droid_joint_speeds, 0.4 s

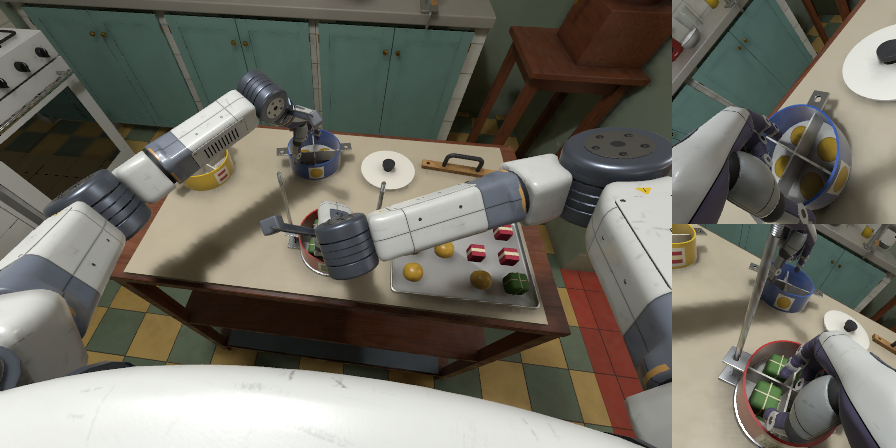R joints 81 13 -107 120 31 -84 121, 421 80 94, 4 24 -97, 100 0 4, 23, tips 15 20 124, 15 74 125, 6 43 74, -10 40 64, -21 39 59. L joints 59 31 -58 78 49 -62 19, 690 155 93, 0 0 -100, -94 35 0, 61, tips 15 5 125, 15 -99 125, 6 -44 74, -10 -40 66, -21 -39 59. Torso joints 742. Base. Head 7 56. Camera 121 9 602, 56 7 -83, 13 -99 0

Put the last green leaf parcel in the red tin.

[0.12, 0.30, -0.19, 0.52, 0.02, -0.28, 0.06, 0.74, 0.000, 0.000, 0.000, 0.000, 0.000, 0.000, 0.000, 0.000, 0.000, 0.000, 0.000, 0.003, 0.000, 0.000, 0.000, 0.00, 0.00, 0.00, -0.01, 0.00, 0.01, 0.00, 0.37, 0.000, 0.000, 0.000, 0.000, 0.000, 0.000, 0.000, 0.000, 0.000, 0.000, 0.000, 0.000, 0.000, 0.000, 0.000, 0.001, 0.000, 0.000, 0.000, 0.00, 0.00]
